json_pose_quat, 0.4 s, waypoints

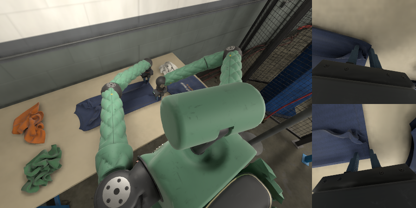R 609 -321 823, 0 0 -100, -7 -100 0, 31. L 840 -336 824, 0 0 -100, -6 -100 0, 30. Base. Camera 44 193 1828, 43 -38 -82, -55 -83 9
{"right": {"position": [0.609, -0.321, 0.823], "rotation": [0.001, 0.999, -0.033, -0.001], "gripper": 0.031}, "left": {"position": [0.840, -0.336, 0.824], "rotation": [0.000, -1.000, 0.031, 0.002], "gripper": 0.030}, "base": [0.000, 0.000, 0.000]}

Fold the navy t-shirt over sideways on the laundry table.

{"right": {"position": [0.609, -0.321, 0.822], "rotation": [0.002, 0.999, -0.033, 0.002], "gripper": 0.028}, "left": {"position": [0.840, -0.336, 0.823], "rotation": [0.001, -1.000, 0.031, 0.001]}}
